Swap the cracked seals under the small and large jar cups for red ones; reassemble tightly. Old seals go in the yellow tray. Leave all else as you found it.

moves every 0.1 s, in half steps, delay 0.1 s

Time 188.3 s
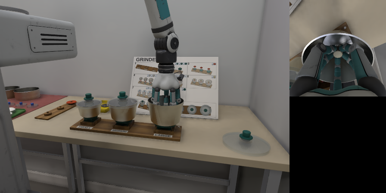C516 R522563421500600499502499400022t500481647i518495646m511516646r488516646l482494646e486411391

R499498497500396500500t500521487
R501496498502396501500i473507481
R501496498502396501500l526511481
R501496498500396500500
R501496498500396500500
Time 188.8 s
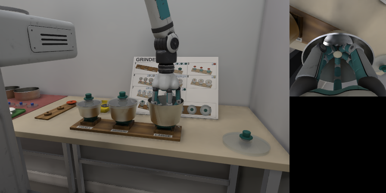C516 R522564421500600500584500446021t500482646i518495646m511515646r489515646l483493646e486410391

R500496500500396500500
R501496498500396500500
R501496498500396500500
R501496498500396500500
R501496498500396500500
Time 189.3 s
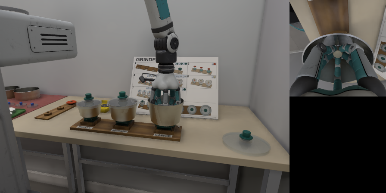C516 R522563421500600500592500540021t500482646i518495646m511515646r489515646l483494646e486410391

R500496500502396501500
R500496500502398501500
R501496498501398498500i472506481m484477481r517478482l526512481
R500496500501396498500
R500496500500394500500
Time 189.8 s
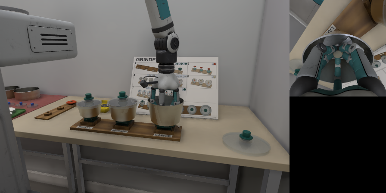C516 R522563421500600501519499598021t500482646i518495646m511515646r489515646l483494646e486410390

R501496498500396500500
R500496500500396500500
R500496500500396500500
R498496499500396500500
R498496499501396498500
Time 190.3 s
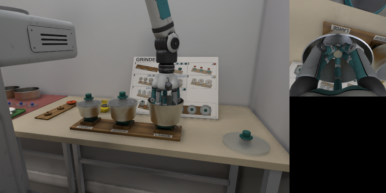C516 R522563421499600500429499570021t500482646i518494646m511515646r489515646l483494646e486410391

R498496499501406498500
R498496499500420500500
R499496497500450500500
R499496497500480500500
Rt500518489i476505484m485480485r514480485l522510484
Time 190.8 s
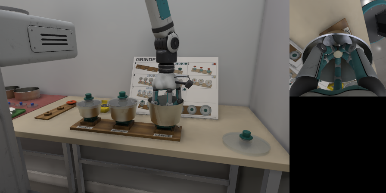C516 R522563421500600500400500509021t500482646i518494646m511515646r489516646l483494646e486410391

hold
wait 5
R499494497t500511494i485503492m491487492r509487492l514506492
R499492497t500502499i497501499m498498499r502498499l503501499
R499486497t500499500i501500500m500501500r500501500l499500500
R499482497500506500500
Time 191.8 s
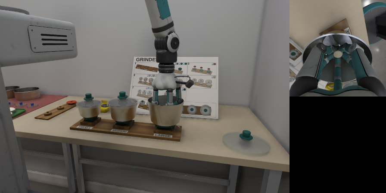C516 R522563421499600500400499508024t500481647i519494647m512516647r488517647l481494647e486410390

R498478499500532500500t500500499i500500499m500500499r500500499l500500499
R497482498500560500500t500499499i500499499m500500499l500500499
R497490498500584500500t500496500i504498500m503503500r498502500l496499500
R498498499500598500500t500495500
R498500499500602500500m502503500l496499500
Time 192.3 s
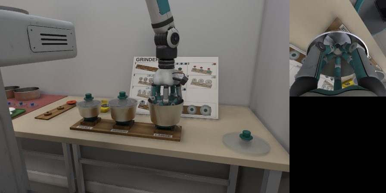C516 R522559421500600500417500556028t500478646i521493646m513518647r487518646l479494646e485408389

R499498497500604500500t500498500l498499500
R499498497500604500500r499501500
R499498497500604500500i501500500
R498498499500604500500
R498498499500604500500
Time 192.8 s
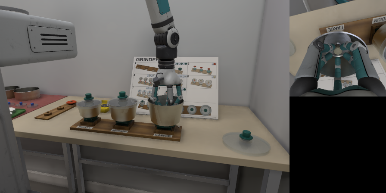C516 R522559421500600500500500600034t500475646i523492646m515520647r486520647l477492646e485407389

R498498499500604500500
R498498499500604500500
R498498499500602500500
R499498497500602500500
R499500497500604500500
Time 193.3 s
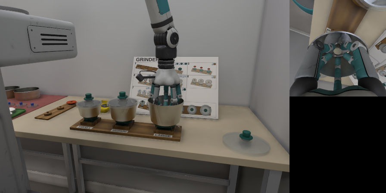C516 R522559421500600500583500556034t500475646i524492646m515520647r485520647l477492646e485407389

R499500497500604500500
R498498499500604500500
R498498499500604500500
R500498500501604498500
R499498497501604498500
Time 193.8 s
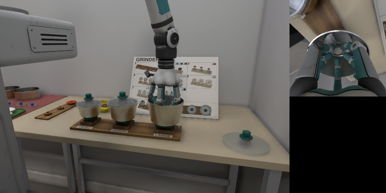C516 R522560421500600500593500462034t500475646i524492646m515520647r485520647l477492646e485408389

R499498497500604500500
R498498499500604500500
R498498499500604500500
R498498499500604500500
R499498497500604500500
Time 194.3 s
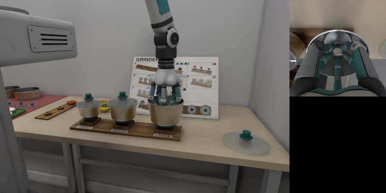C516 R522560421500600499520499402034t500475646i524492646m515520647r485520647l477492646e485408389

R499498497500602500500
R498498499501592498500
R498498499501580498500
R498504499500552500500
R499512497
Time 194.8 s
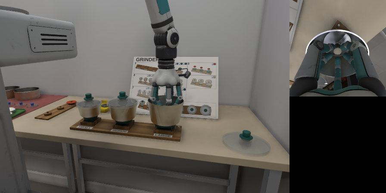C516 R522560421500600500440500420034t500475646i524492646m515520647r485520647l477492646e485408389

R499516497
R498512499
R498506499
hold
hold
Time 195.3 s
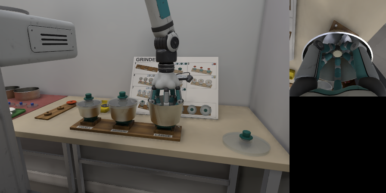C516 R522563421500600500437500422034t500475646i524492646m514520647r485520647l477492646e486410390

hold
hold
hold
R498500499
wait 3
Rt500502500i498501500m498498500r502497500l502501500
R500498500t500504500i496501500m497496500r503496500l504501500
Ri496501500r503496500
Rt500504500i496501500m497496500r503495500l504501500
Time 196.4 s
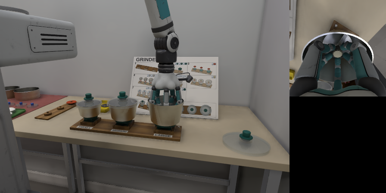C516 R522563421500600500437500422028t500478646i522493646m513518647r487518647l479493646e486410391

Rt500504500i496501500m497496500r502497500l504501500
Rt500502500i495501500m500500499r500499499l504501500
Rt500502499i496501498m497496497r504495497l504501498
Rt500510494i486505491m490486490r511485490l514505491
Rt500518490i476508484m484478484r517477483l524508484
Rt500520488i473509481m482475480r519475479l527509481
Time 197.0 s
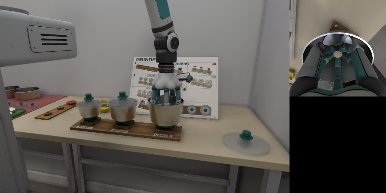C516 R522563421500600500437499422021t500481646i518494646m511515646r489515646l483494646e486410391

Rm482476481
Rm482477481r518476480
R501496498500490500500l525509482
R501496498500460500500
R501496498500430500500
R501496498500410500500
R501496498500400500500i473507481r520477480
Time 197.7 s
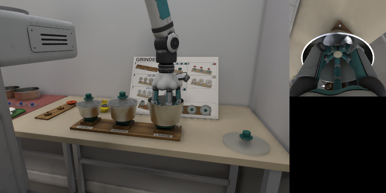C516 R522563421500600499469499405021t500481646i518495646m511515646r488514646l483494646e486410391

R501496498503396499500
R501496498503396499500
R501496498500396500500
R500496500500394500500
R500496500500394500500
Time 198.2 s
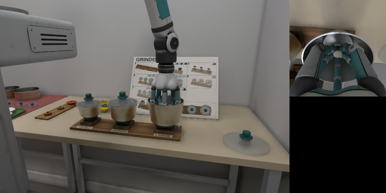C516 R522563421500600500561500421021t500481646i518495646m511515646r488514646l483494646e486410391

R501496498500396500500
R501496498500396500500
R500496500500396500500
R500496500500396500500m483477482r520478480l525510482
R501496498502396501500
